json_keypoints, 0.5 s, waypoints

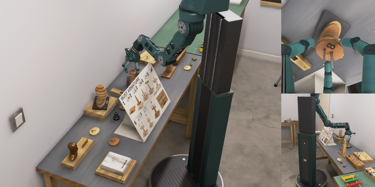R 216 -473 99, -1 1 -100, -93 38 1, 67, tips 0 -42 153, 36 21 152, -36 21 152. Base. Camera 945 1473 1409, -30 -75 -58, -93 37 0
{"arm": {"points": [216.5, -473.6, 219.1, 255.8, -489.2, 98.7, 175.4, -456.4, 99.5], "thumb": [0.0, -41.7, 152.5], "index": [36.1, 20.8, 152.3], "middle": [-36.2, 20.9, 152.5]}, "base": [0.0, 0.0, 0.000]}

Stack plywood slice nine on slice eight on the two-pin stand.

{"arm": {"points": [216.1, -472.7, 274.4, 256.8, -488.9, 154.4, 175.8, -455.9, 154.3], "thumb": [0.0, -42.7, 152.5], "index": [36.9, 21.4, 152.3], "middle": [-36.4, 21.1, 152.4]}}
